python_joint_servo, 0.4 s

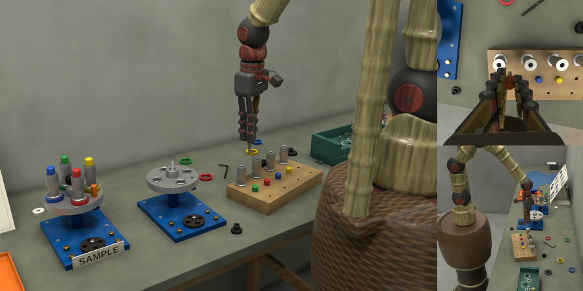R joints -18 0 36 108 -1 36 -6, 456 138 189, 1 -1 -100, 42 -91 1, 11. Torso joints 268. Base. Camera -548 717 618, 84 -40 -37, -43 -90 1
arm.servo_j([-0.318, 0.006, 0.623, 1.885, -0.017, 0.621, -0.104])
arm.gripper.move(0.011)
torso.move(0.268)
base.move(0.000, 0.000, 0.000)

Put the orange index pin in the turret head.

arm.servo_j([-0.518, 0.052, 0.591, 1.814, 0.004, 0.683, -0.005])
arm.gripper.move(0.000)
